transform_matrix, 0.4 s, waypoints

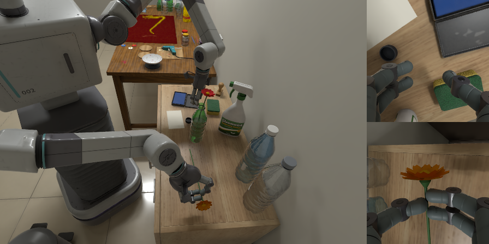R 682 236 69, 43 34 -84, -34 -79 -50, 0, tips 0 -9 129, 12 6 131, -12 6 131. L 323 533 87, 0 0 -100, -44 90 0, 38, tips 0 28 145, 12 -27 147, -12 -27 146. Camera 813 11 658, -52 46 -72, 61 79 7
right matrix: 0.837 -0.341 0.428 0.682 -0.500 -0.795 0.344 0.236 0.223 -0.502 -0.836 0.069; gripper: 0.000; thumb: 0.000 -0.009 0.129; index: 0.012 0.006 0.131; middle: -0.012 0.006 0.131
left matrix: -0.898 -0.439 0.001 0.323 -0.439 0.898 -0.002 0.533 0.000 -0.002 -1.000 0.087; gripper: 0.038; thumb: 0.000 0.028 0.145; index: 0.012 -0.027 0.147; middle: -0.012 -0.027 0.146

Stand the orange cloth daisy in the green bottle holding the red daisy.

right matrix: 0.785 0.021 0.619 0.645 -0.342 -0.819 0.461 0.235 0.517 -0.573 -0.636 0.161; thumb: 0.000 -0.003 0.126; index: 0.012 0.001 0.128; middle: -0.012 0.001 0.128
left matrix: -0.898 -0.439 0.001 0.323 -0.439 0.898 -0.002 0.532 0.000 -0.002 -1.000 0.088
